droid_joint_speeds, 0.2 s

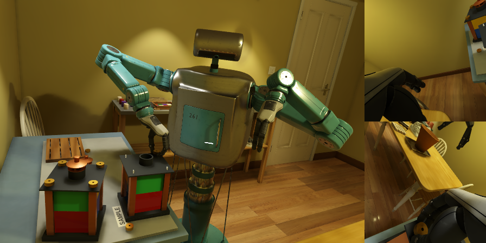R joints 122 37 -122 115 114 -31 -20, 426 -65 980, 0 -1 -100, 15 99 -1, 22, tips 16 27 125, 24 64 125, 6 63 125. L joints 61 66 -18 143 76 -108 58, 379 285 1100, 0 0 -100, -100 0 0, 96, tips 15 12 123, 21 -106 124, 4 -106 125. Torso joints 290. Base. Camera 1226 361 1384, -88 -37 -29, -42 90 11

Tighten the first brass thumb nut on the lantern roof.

[-0.95, -0.09, 1.15, -0.83, 0.72, -1.54, -2.20, 0.76, 0.000, 0.000, 0.000, 0.000, 0.000, 0.000, 0.000, 0.010, 0.000, 0.01, 0.00, 0.01, 0.00, 0.02, 0.00, 0.00, 0.00, 0.000, 0.000, 0.000, 0.000, 0.000, 0.000, 0.000, 0.000, 0.000, -0.003, 0.000, 0.000, 0.00]
